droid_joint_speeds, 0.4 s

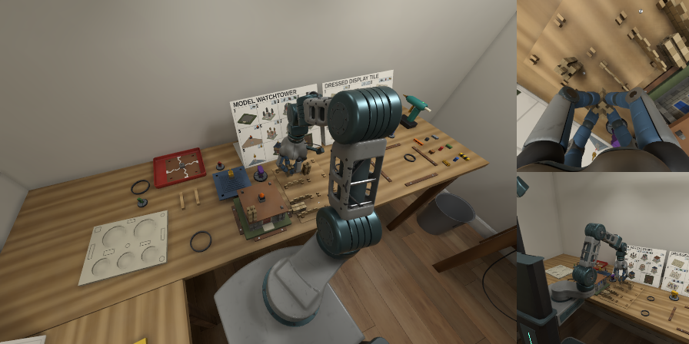R joints 76 -62 16 113 0 51 -97, 442 -248 76, 0 0 -100, 13 99 0, 21, tips 0 -20 157, 19 0 157, 0 20 157, -20 0 157. Torso joints 538. Base. Camera 9 127 706, 57 -30 -76, -46 -89 0

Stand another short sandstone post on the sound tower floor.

[-0.20, -0.22, -0.51, 0.11, 0.00, 0.39, 0.42, 0.97, 0.000, 0.005, -0.003, -0.009, 0.000, -0.005, 0.000, -0.009, -0.005, 0.009, 0.000, -0.004, 0.000, 0.000, 0.000, 0.000]
